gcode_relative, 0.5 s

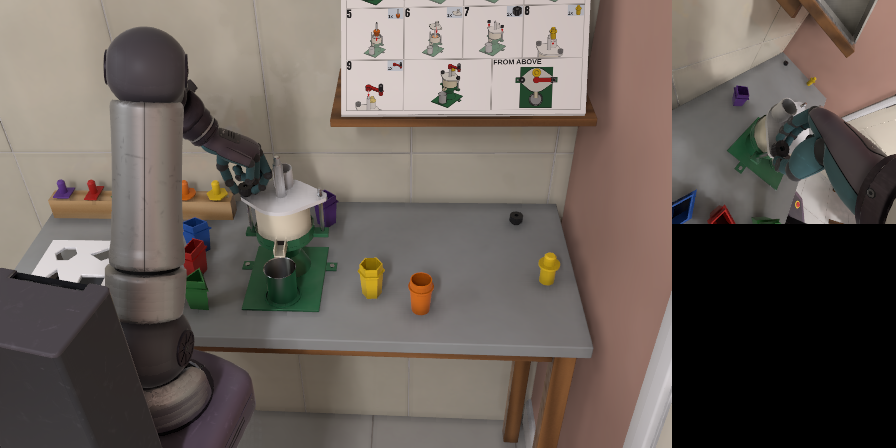R 527 65 200, -1 1 -100, 36 -93 -1, 21, tips 13 27 124, 24 63 125, 6 63 124, -10 40 63, -21 39 57. Base. Camera -479 -457 952, 75 26 -61, 29 -96 -5

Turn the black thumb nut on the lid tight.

G91 G1 X0.1 Y0.2 Z-0.3 A-0.3 B-0.3 C-58.3 S5.7
M100 (thumb) 1.2 1.5 0.0
M100 (index) 0.1 -1.7 -0.3
M100 (ring) 0.2 0.6 -4.3
M100 (little) -0.8 0.9 -2.8
